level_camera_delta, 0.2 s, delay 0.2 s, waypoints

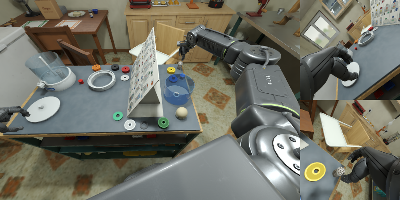R 210 424 669, 0 100 0, -3 0 100, 49, tips 13 9 105, 20 70 106, 5 70 105, -8 34 56, -18 33 50. L -469 376 178, 1 95 30, -4 30 -95, 35, tips 13 -16 105, 20 -63 105, 6 -63 106, -8 -34 55, -18 -33 50. Base. Head -22 54. Camera 535, 0 81 59, 100 0 0

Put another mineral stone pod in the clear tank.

R506540502500499500485t500507500i500492500m500491500r500500501l501500500 L500500500500500500501t500500500i500500500m500500500r500500499l500500500 B500499500
